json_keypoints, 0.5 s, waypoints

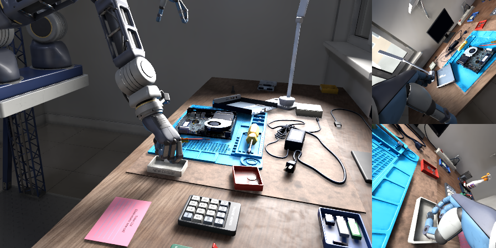R 810 -258 22, -2 1 -100, 86 -50 -2, 7, tips 14 24 91, 15 52 92, 6 36 54, -8 34 49. L 642 261 327, 0 0 -100, -100 0 0, 81, tips 13 10 103, 18 -89 104, 3 -89 105, -11 -90 102. Camera 1026 -882 362, -25 90 -35, 96 28 2
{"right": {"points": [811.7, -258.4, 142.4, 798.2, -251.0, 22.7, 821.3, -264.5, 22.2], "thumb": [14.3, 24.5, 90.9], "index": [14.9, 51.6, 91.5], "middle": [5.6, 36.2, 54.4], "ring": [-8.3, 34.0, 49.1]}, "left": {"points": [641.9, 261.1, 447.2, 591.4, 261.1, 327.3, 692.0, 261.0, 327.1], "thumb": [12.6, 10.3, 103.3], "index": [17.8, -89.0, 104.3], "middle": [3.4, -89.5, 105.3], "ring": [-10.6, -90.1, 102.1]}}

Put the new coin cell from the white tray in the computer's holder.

{"right": {"points": [809.4, -200.8, 181.5, 799.4, -197.2, 61.5, 817.2, -206.3, 61.5], "thumb": [14.8, 31.6, 88.2], "index": [16.0, 45.0, 88.5], "middle": [5.6, 38.1, 52.7], "ring": [-8.3, 36.0, 46.8]}, "left": {"points": [641.7, 261.2, 447.2, 591.3, 261.3, 327.3, 691.9, 261.2, 327.2]}}
